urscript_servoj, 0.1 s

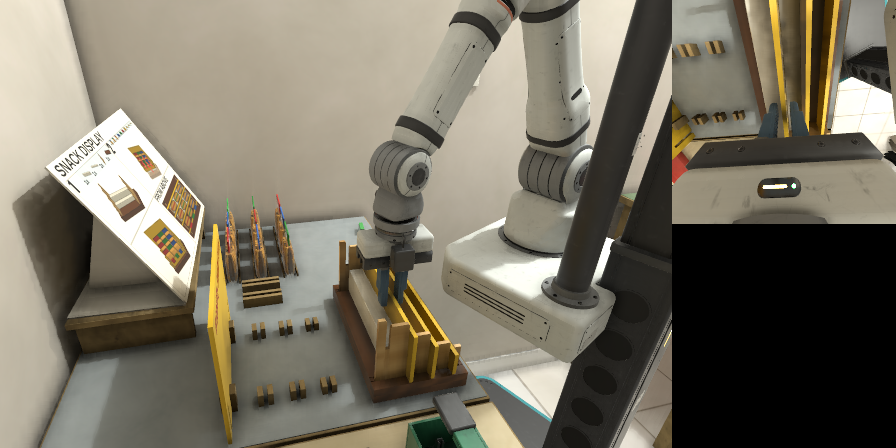R joints -85 21 125 0 34 110, 98 415 117, 0 0 -100, -43 -90 0, 16. Torso joints 495. Base. Camera -288 836 537, 70 -55 -45, -62 -79 0
servoj([-1.4799, 0.3612, 2.1839, 0.0002, 0.5952, 1.9197])
rq_move(217)
set_torso([0.495])
set_base([0.000, 0.000, 0.0000])

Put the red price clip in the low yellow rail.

servoj([-1.4508, 0.2998, 2.1875, 0.0011, 0.6528, 1.8899])
set_base([0.000, 0.000, 0.0003])
